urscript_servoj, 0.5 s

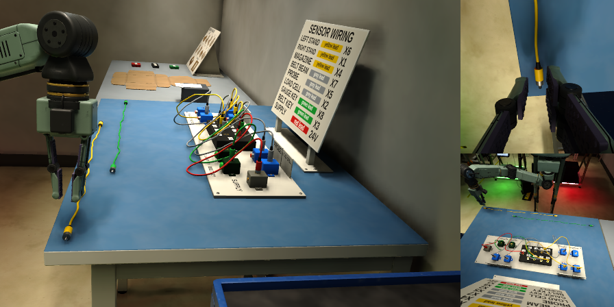R joints 81 108 -79 54 -89 107 -111, 607 -531 79, -1 -12 -99, 100 -9 0, 20. Torso joints 519. Base. Camera 715 -1257 397, 21 92 -32, 98 -19 9
servoj([1.4082, 1.8769, -1.3795, 0.9357, -1.5505, 1.8620, -1.9330])
rq_move(213)
set_torso([0.519])
set_base([0.000, 0.000, 0.0000])

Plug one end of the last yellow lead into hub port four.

servoj([1.4530, 1.8464, -1.3909, 1.0361, -1.5818, 1.8003, -1.9817])
set_base([0.000, 0.000, -0.0001])
